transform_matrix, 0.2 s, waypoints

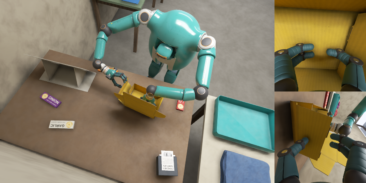R 477 -125 143, -5 95 -31, -33 28 90, 57, tips 0 -41 146, 12 33 139, -12 32 137. L 463 83 2, 4 -1 -100, -16 99 -2, 29, tips 0 24 129, 12 -23 130, -12 -22 131. Base. Camera 948 247 1146, -42 -22 -88, -56 83 5
right matrix: -0.942 -0.332 -0.046 0.477 -0.143 0.276 0.950 -0.125 -0.303 0.902 -0.308 0.143; gripper: 0.057; thumb: 0.000 -0.041 0.146; index: 0.012 0.033 0.139; middle: -0.012 0.032 0.137
left matrix: -0.987 -0.155 0.039 0.463 -0.156 0.988 -0.012 0.083 -0.037 -0.018 -0.999 0.002; gripper: 0.029; thumb: 0.000 0.024 0.129; index: 0.012 -0.023 0.130; middle: -0.012 -0.022 0.131
base: 0.000 0.000 0.000

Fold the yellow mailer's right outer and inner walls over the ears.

right matrix: -0.943 -0.325 -0.072 0.474 -0.142 0.197 0.970 -0.084 -0.301 0.925 -0.232 0.140; gripper: 0.051; thumb: 0.000 -0.037 0.145; index: 0.012 0.031 0.135; middle: -0.012 0.030 0.133
left matrix: -0.989 -0.147 0.035 0.462 -0.147 0.989 -0.014 0.085 -0.033 -0.019 -0.999 -0.010; gripper: 0.039; thumb: 0.000 0.027 0.133; index: 0.012 -0.035 0.137
